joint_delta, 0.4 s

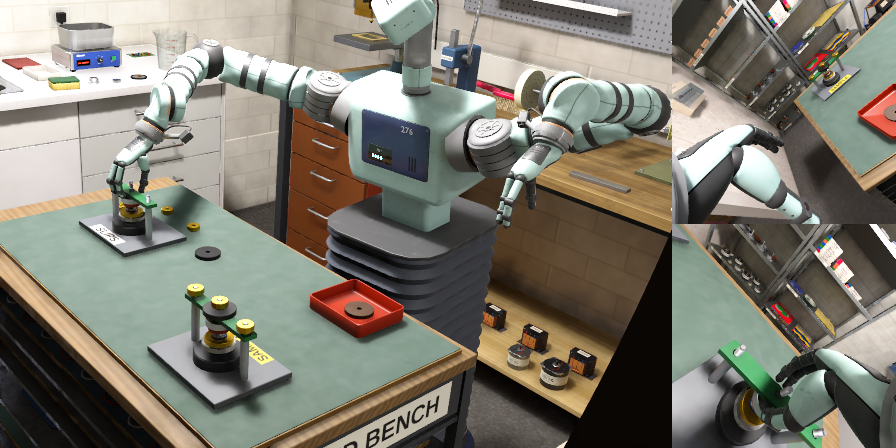R joints 87 85 -80 104 87 -67 74, 564 -346 114, 1 0 -100, 99 -14 1, 34, tips 13 16 104, 20 63 105, 5 63 105. L joints 71 126 -49 111 134 -74 33, 397 459 282, 0 0 -100, -100 0 0, 81, tips 13 10 103, 18 -89 104, 3 -90 105. Torso joints 240. Camera 1547 996 767, -72 -57 -40, -64 76 7

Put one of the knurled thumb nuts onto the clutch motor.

R528508512495545465487502t500499500i500501500m500500500
